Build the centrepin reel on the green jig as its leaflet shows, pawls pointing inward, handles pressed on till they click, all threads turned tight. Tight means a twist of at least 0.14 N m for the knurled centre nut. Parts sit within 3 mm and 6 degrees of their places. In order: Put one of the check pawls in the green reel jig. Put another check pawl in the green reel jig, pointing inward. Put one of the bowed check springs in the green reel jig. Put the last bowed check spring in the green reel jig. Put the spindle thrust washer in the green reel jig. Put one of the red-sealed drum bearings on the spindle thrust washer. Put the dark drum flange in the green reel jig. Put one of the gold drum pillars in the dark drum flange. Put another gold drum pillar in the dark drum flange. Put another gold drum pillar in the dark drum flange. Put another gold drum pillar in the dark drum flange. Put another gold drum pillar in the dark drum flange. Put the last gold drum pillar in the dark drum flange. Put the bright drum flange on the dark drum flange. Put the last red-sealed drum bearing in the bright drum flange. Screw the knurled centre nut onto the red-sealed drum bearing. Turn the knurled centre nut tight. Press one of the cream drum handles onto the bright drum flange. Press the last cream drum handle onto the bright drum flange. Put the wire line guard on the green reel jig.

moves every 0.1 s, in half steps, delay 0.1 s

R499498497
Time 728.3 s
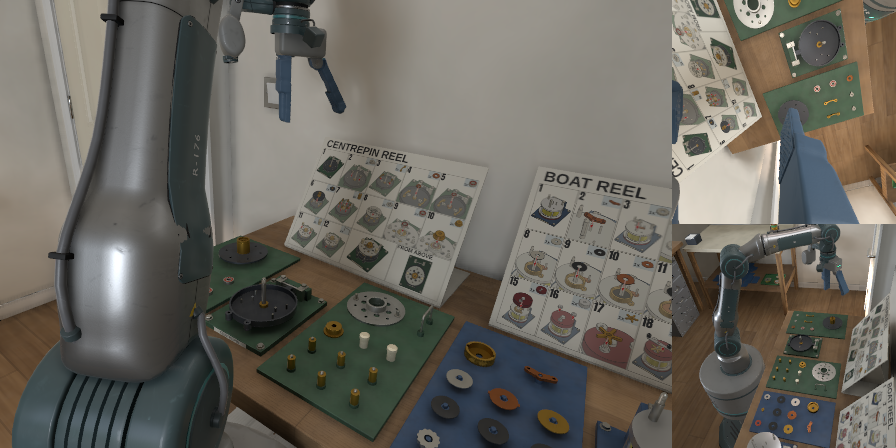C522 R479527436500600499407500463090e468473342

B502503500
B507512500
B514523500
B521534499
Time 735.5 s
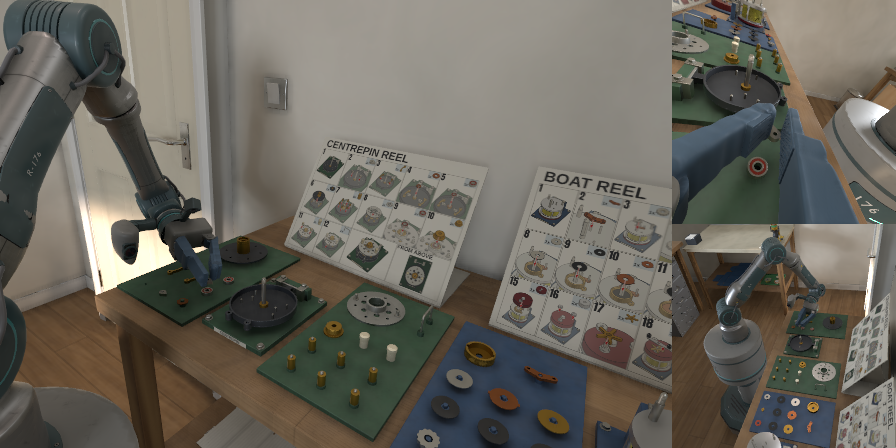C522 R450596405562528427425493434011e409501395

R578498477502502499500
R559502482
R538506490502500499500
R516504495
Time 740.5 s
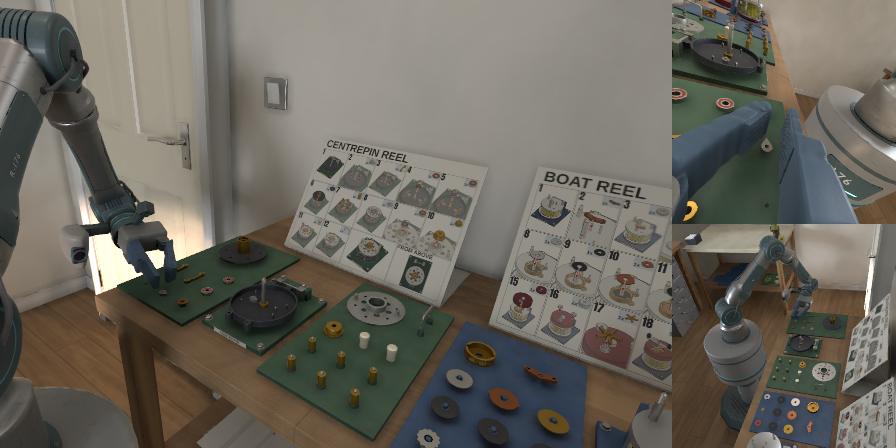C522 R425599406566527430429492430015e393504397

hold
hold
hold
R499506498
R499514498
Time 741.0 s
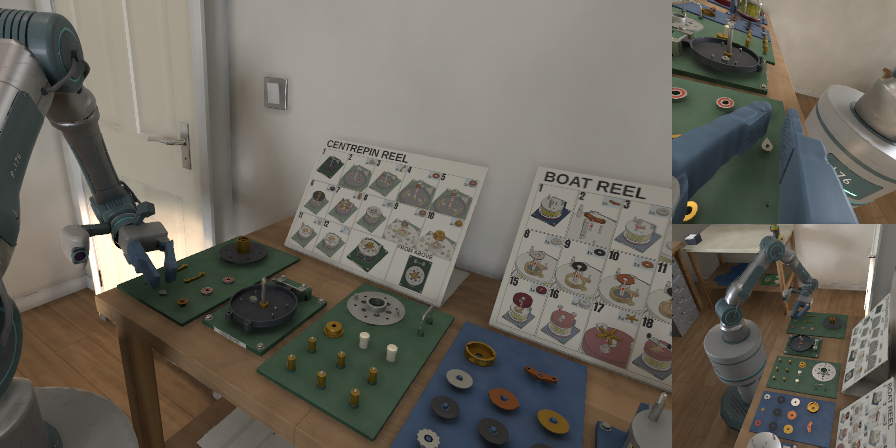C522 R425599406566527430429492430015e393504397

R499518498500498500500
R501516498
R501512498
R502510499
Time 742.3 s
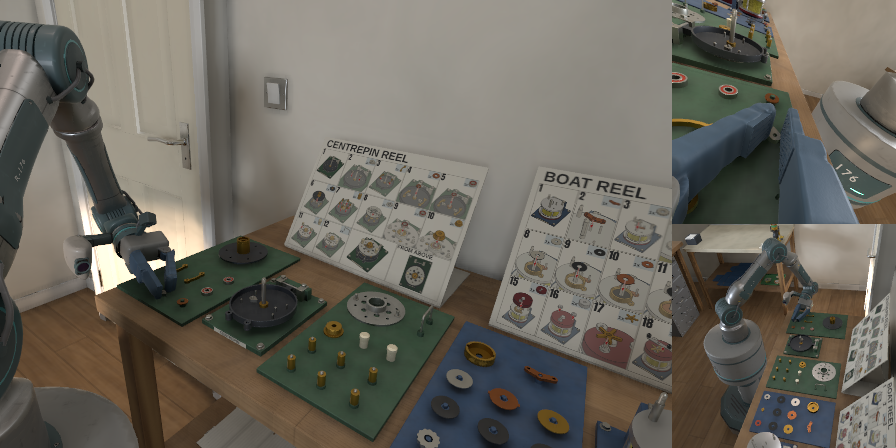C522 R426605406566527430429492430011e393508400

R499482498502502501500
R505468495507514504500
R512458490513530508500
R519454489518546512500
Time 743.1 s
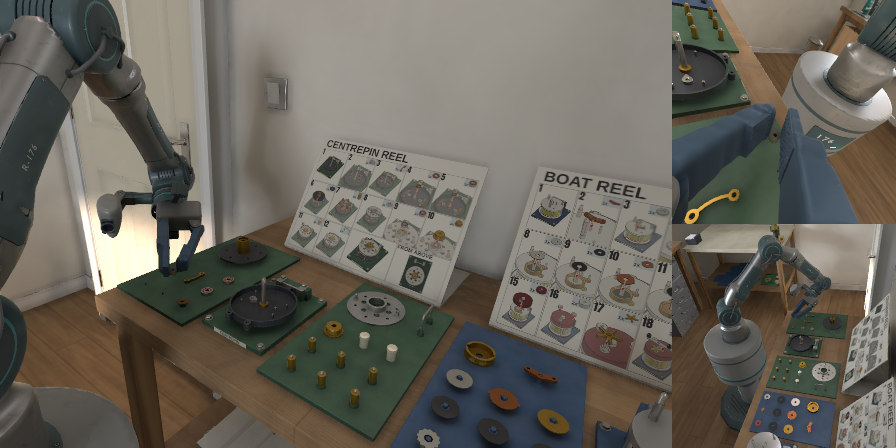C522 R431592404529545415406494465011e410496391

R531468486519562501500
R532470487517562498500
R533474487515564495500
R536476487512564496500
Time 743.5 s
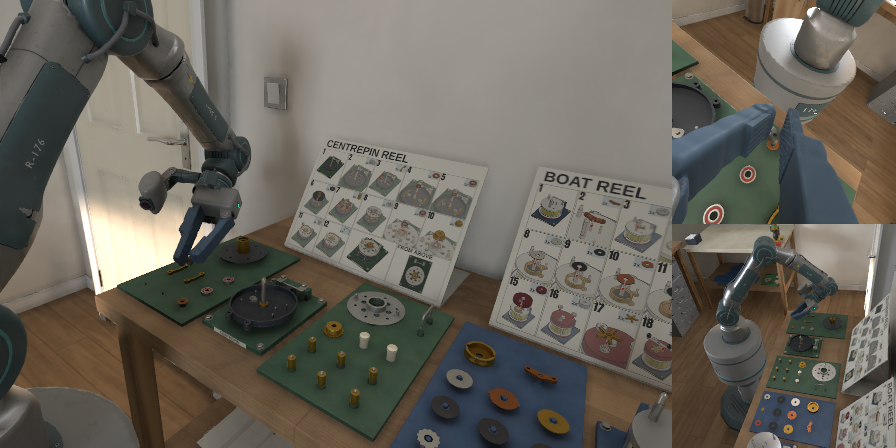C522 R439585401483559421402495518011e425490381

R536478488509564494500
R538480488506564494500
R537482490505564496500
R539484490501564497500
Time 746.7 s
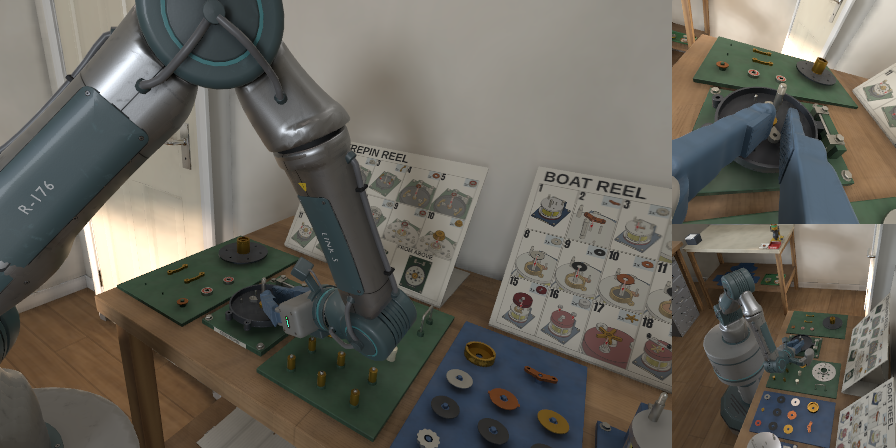C522 R478599400437534570574496568011e473494340

R499504498
R499502498
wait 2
R499498498500500500504
hold
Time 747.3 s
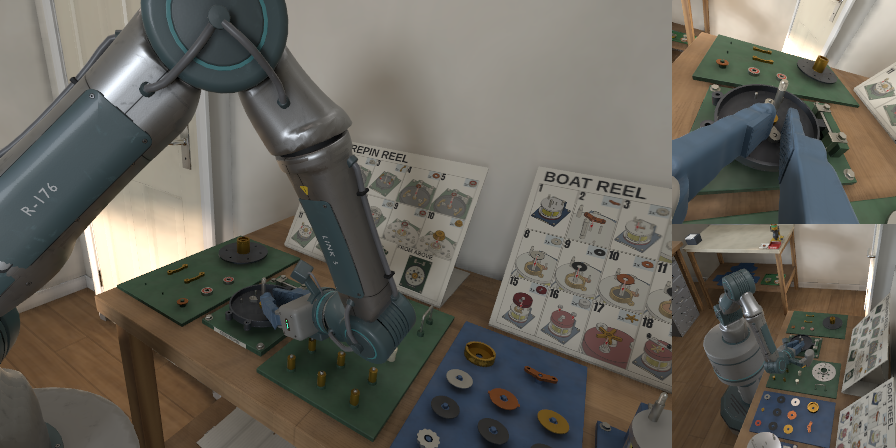C522 R478600401437534570574496568011e474495341

hold
hold
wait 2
R500498500
hold
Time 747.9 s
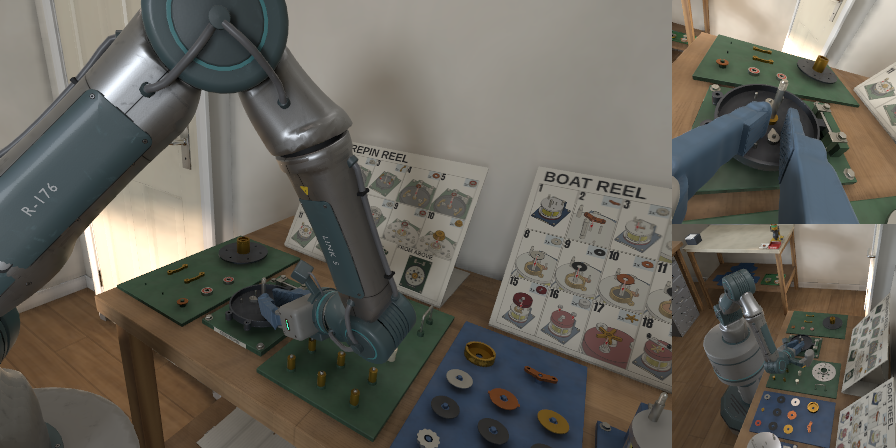C522 R478600400437534570574496568015e474495341

hold
hold
R499494498
R499488498500500500537
R497468500
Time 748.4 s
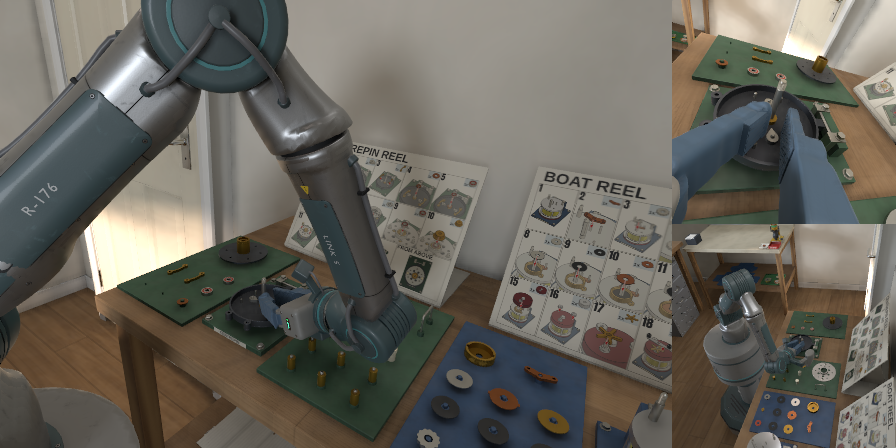C522 R478600401437534570574496568015e474495341

R496450501499500498500
R488438507495498494500
R477438516490498487500
R456454532480494478500
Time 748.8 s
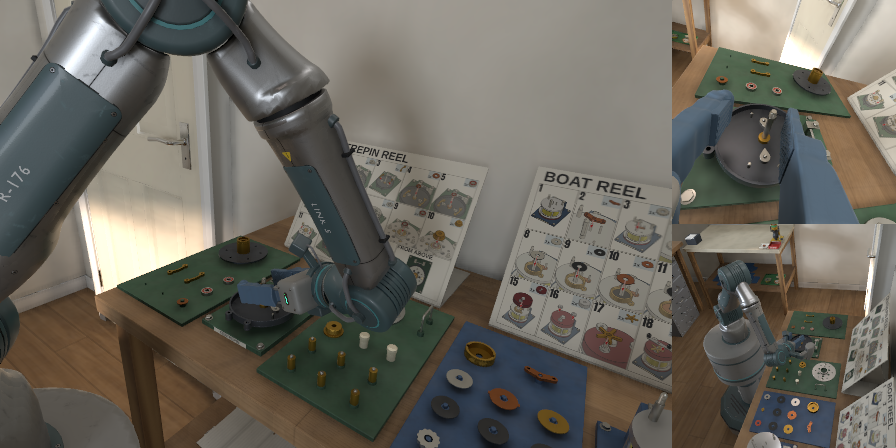C522 R477589402438538568573496568052e466488339

R438474544471492469500
R425494554467492462500
R423510554466492458500
R423522555467490457500
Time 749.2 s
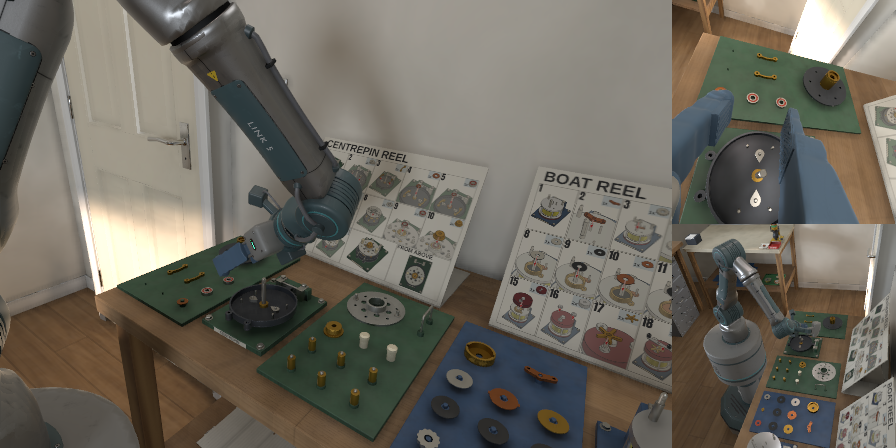C522 R463585412447566554568494573052e443476341

R426530554467490457500
R427534553468492456500
R428536551471494456500
R431538548475494461500
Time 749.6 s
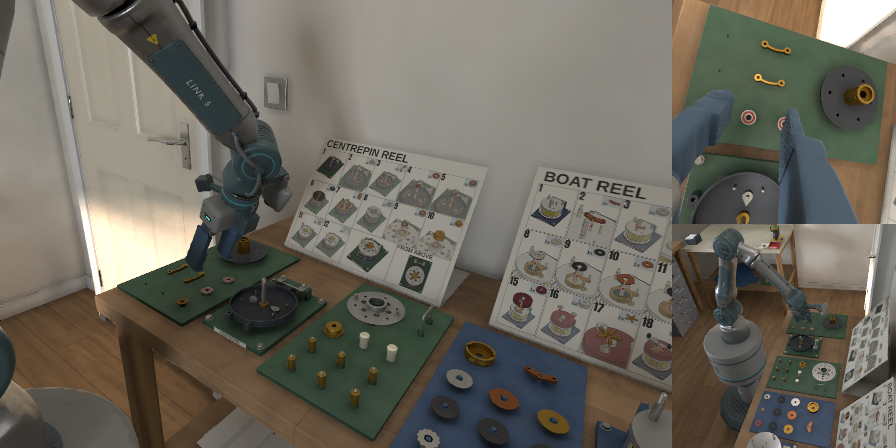C522 R447593424470590530560493580052e426472344

R440538543479494466500
R456534531485496474500
R471524518492498484500
R487512506497500492500
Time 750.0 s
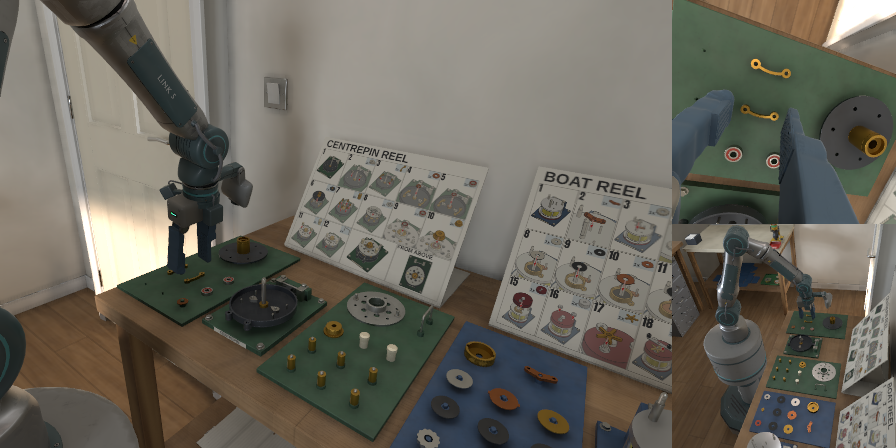C522 R435601433492598516554491583052e419474353

hold
R498498497500500500500
hold
hold
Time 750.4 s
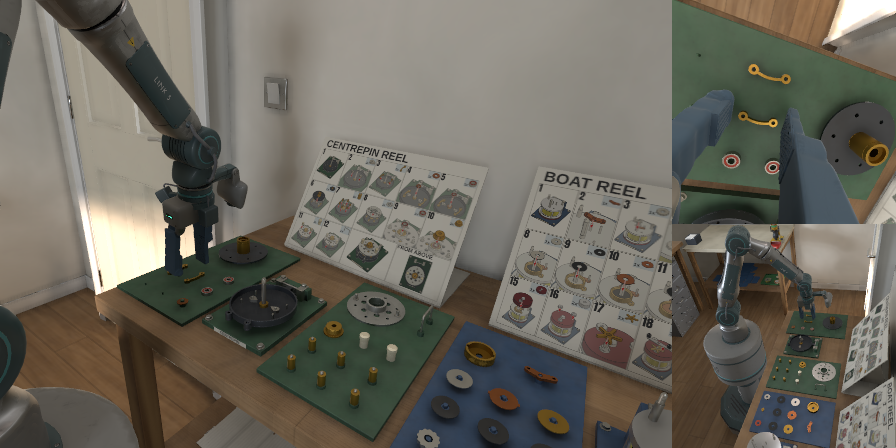C522 R434602433494599515554490583052e418474355

R500508496
R500516496
R499518498
R499516498
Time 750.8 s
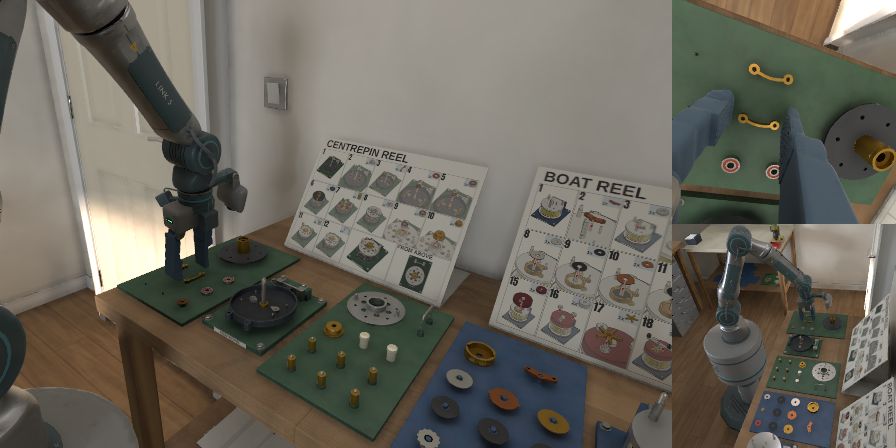C522 R434605433494599515554491584052e419475357

R498512497500500500500
R497508495
hold
R498500497
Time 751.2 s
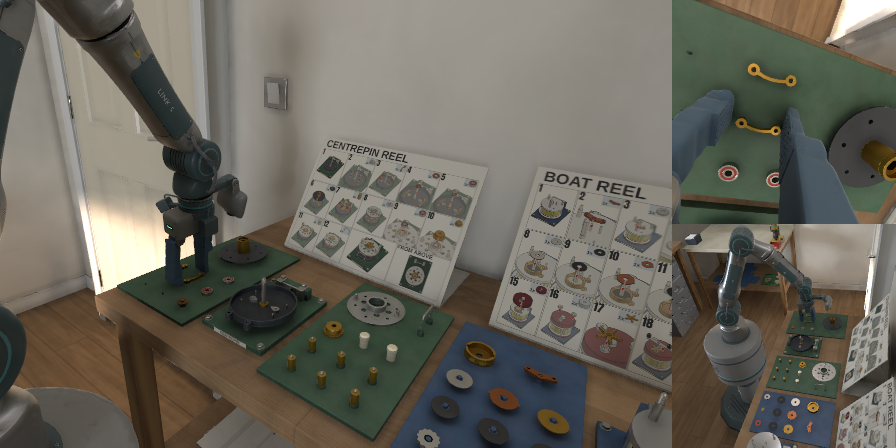C522 R434608433494599515554491584052e419476359

R501498497500500500492
hold
hold
R499498498
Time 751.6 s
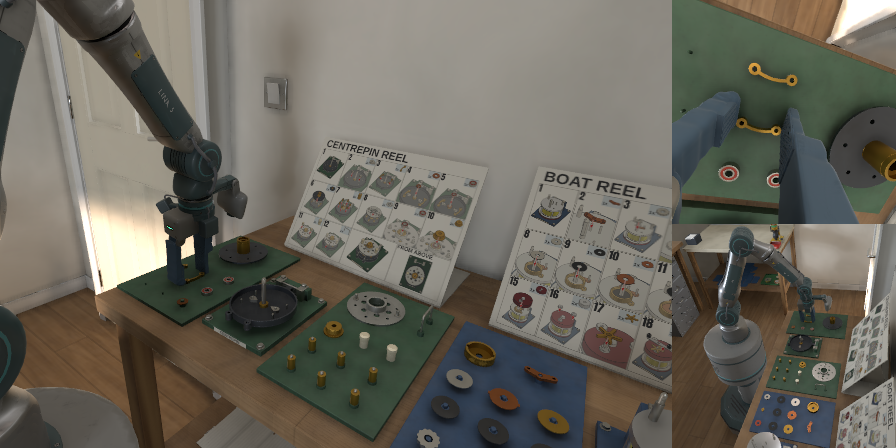C522 R434608433494599515554491584046e419476359

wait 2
R499490498
R501480497
R513466487
R530454477
R552446463
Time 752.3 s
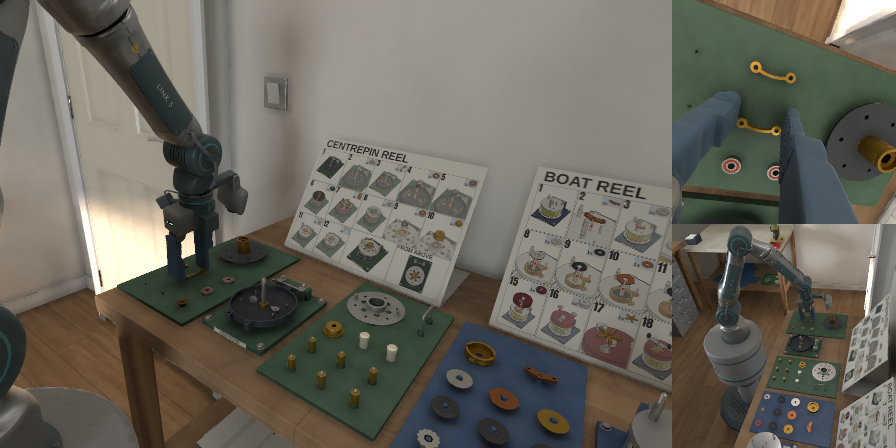C522 R435604432494599515554491584046e419475356

R571446452
R581452445
R585458443
R588466441
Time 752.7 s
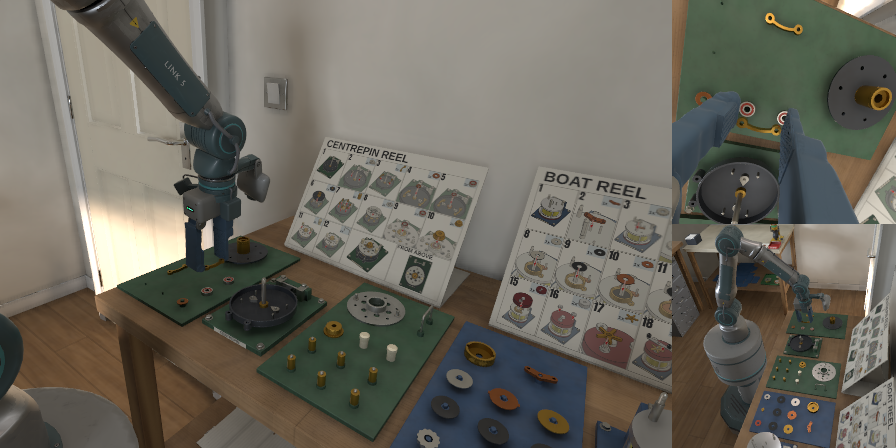C522 R449594423493599516554491583046e420472345

R589474438
R591488437
R587504439
R576526449
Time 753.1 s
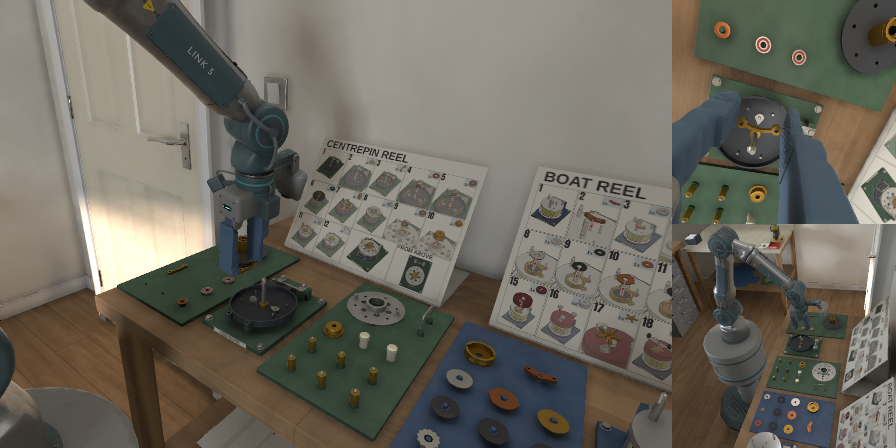C522 R469588410493598516554491584046e423471339

R558544460
R534550475
R515544486
R503524493
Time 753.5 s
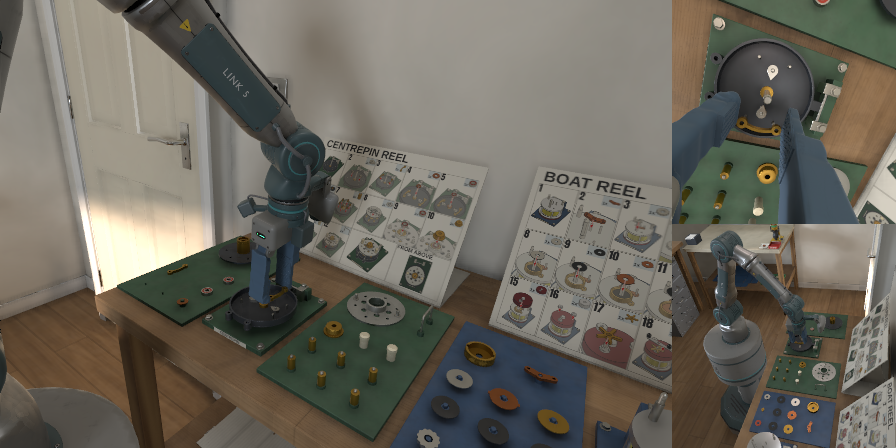C522 R482596402493598516554491583046e431473342

hold
hold
R499498498
hold
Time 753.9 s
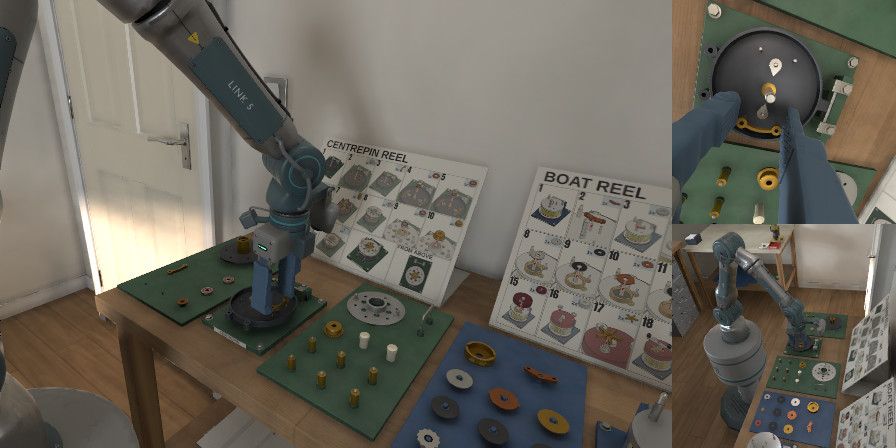C522 R482600402493599515554491584046e433474343

R499502498
R499506498
R499506498501500502500
R499504498
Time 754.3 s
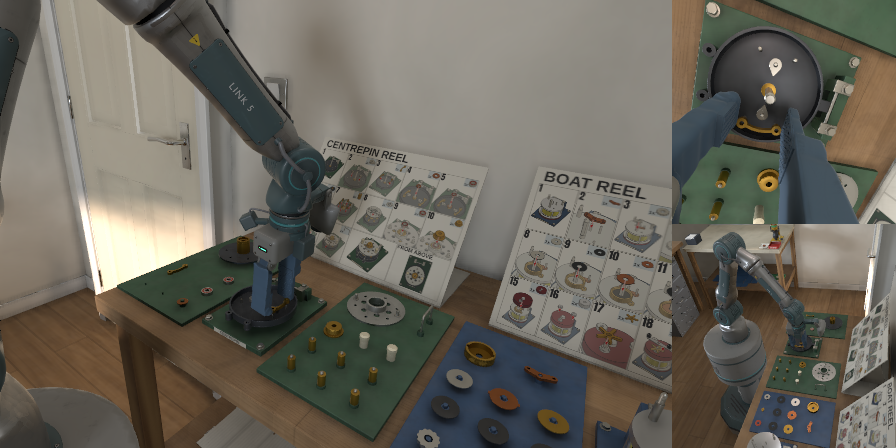C522 R482601402493599515554491584046e433474344

R499504498
hold
R499502498
R499502498
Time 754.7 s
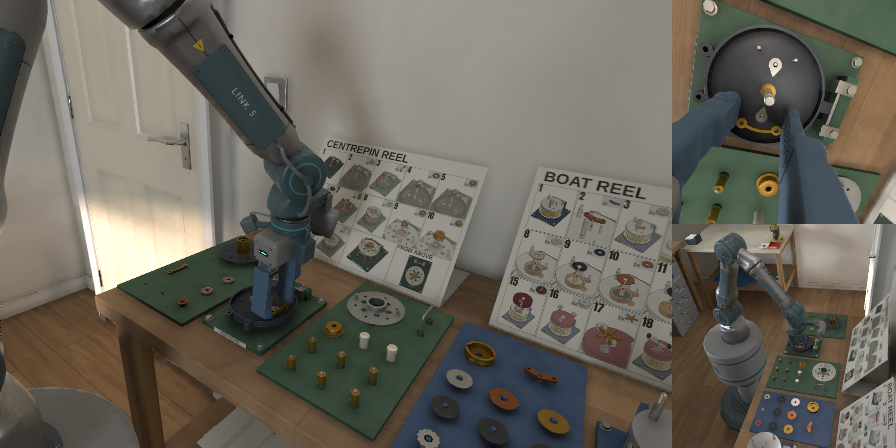C522 R482602402493599516554491583046e434474344

R498502497
hold
hold
hold
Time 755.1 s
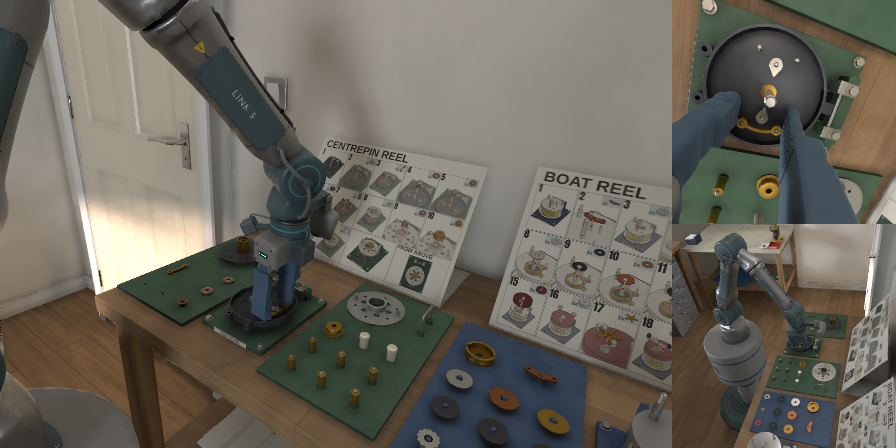C522 R482603402493599516554491583046e435474345

R501496497500500500504
hold
R499498498
R500498500
hold
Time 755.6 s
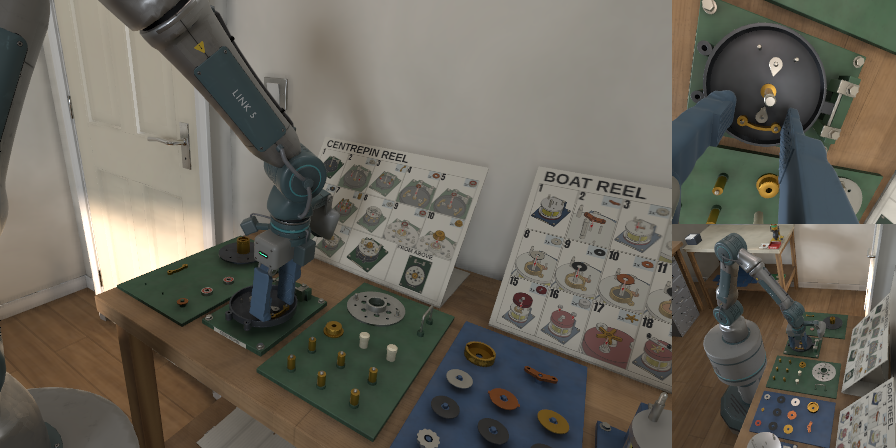C522 R482603402493599515554491583050e435474345

R500498500
hold
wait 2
R498494497
R497490499500500500503
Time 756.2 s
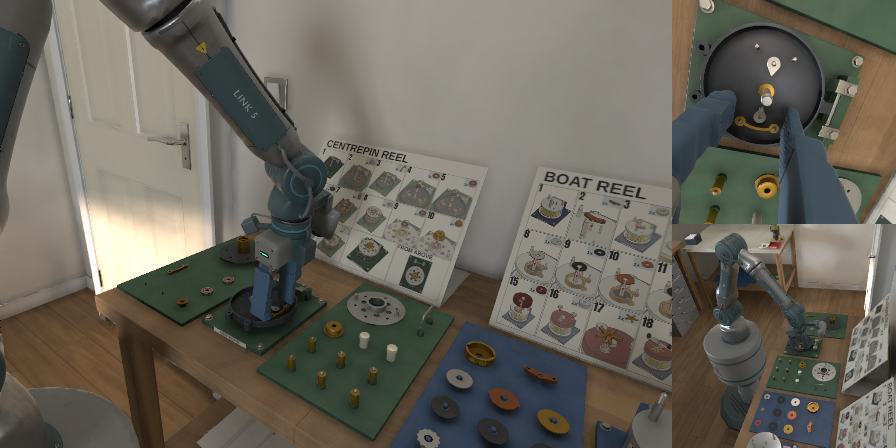C522 R482603402493599515554491583050e435475345

R485484507500500500503
R470480516502500499503
R446482531
R430486543500500500500
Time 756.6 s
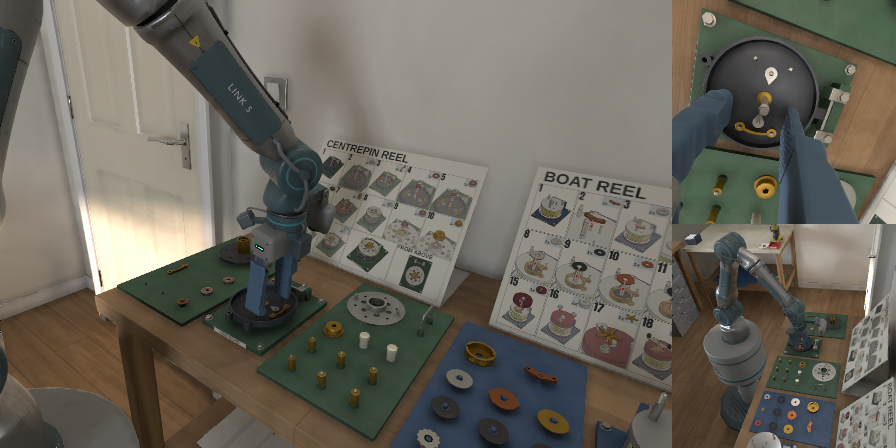C522 R479600404493599516554491583053e432474344

R421490551
R417494551
R415496553
R415498553
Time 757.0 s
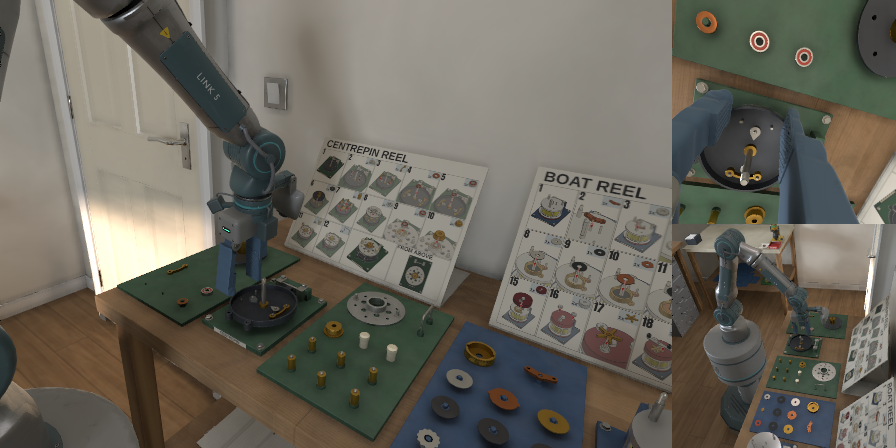C522 R463599415493599515554491584053e426473346

R415500553
R415502553
R415502553
R415504553
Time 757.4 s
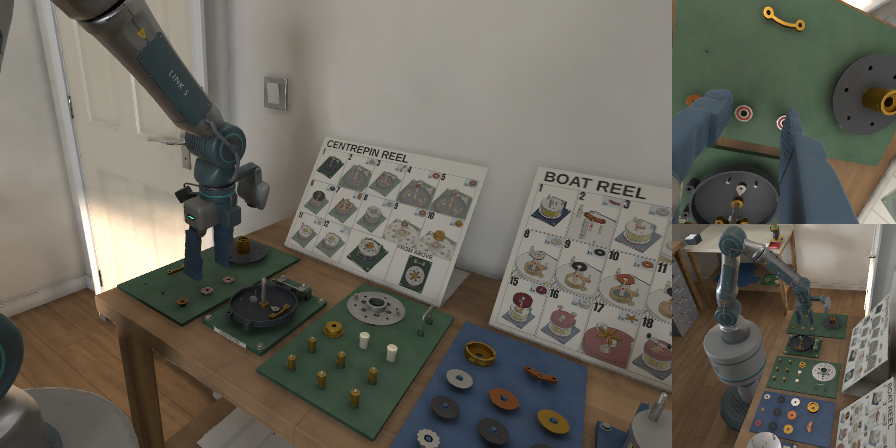C522 R445599426494599515554491584053e421473350

R418506550
R427508545500500500500
R444510535
R463510520
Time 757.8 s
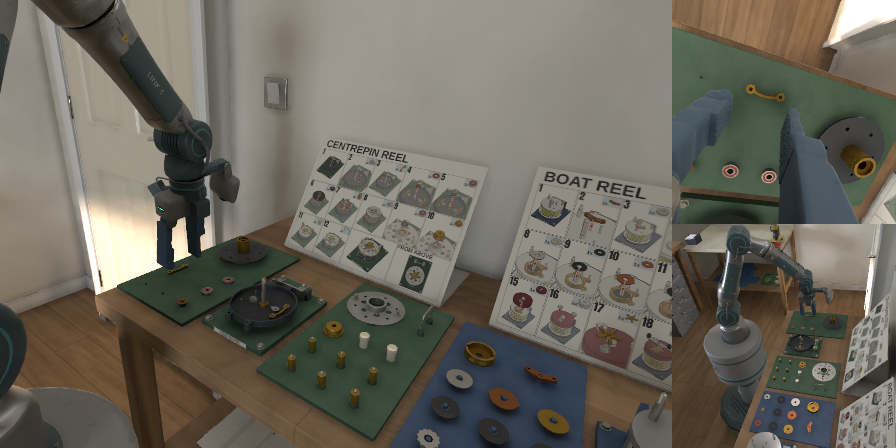C522 R429600436494599515554491584053e416475357

R483504511
R494500501
hold
hold
